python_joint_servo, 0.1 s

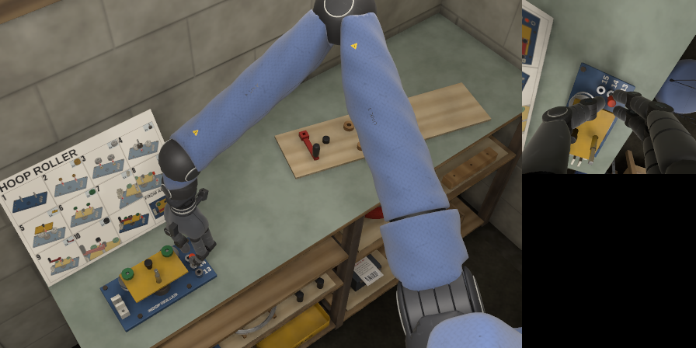R joints -21 119 0 121 -55 13 -14, 550 -574 89, 1 3 -100, -81 58 1, 12, tips 0 -18 177, 15 15 178, -15 18 179. Torso joints 562. Base. Camera 376 229 1407, 0 -62 -79, -100 2 -2
arm.servo_j([-0.361, 2.084, -0.004, 2.110, -0.955, 0.220, -0.247])
arm.gripper.move(0.012)
arm.move_thumb(0.000, -0.018, 0.177)
arm.move_index(0.015, 0.015, 0.178)
arm.move_middle(-0.015, 0.018, 0.179)
torso.move(0.562)
base.move(0.000, 0.000, 0.000)

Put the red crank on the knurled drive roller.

arm.servo_j([-0.242, 2.144, -0.156, 2.127, -0.892, 0.270, -0.336])
arm.gripper.move(0.028)
arm.move_thumb(0.000, -0.026, 0.176)
arm.move_index(0.015, 0.025, 0.178)
arm.move_middle(-0.015, 0.025, 0.178)
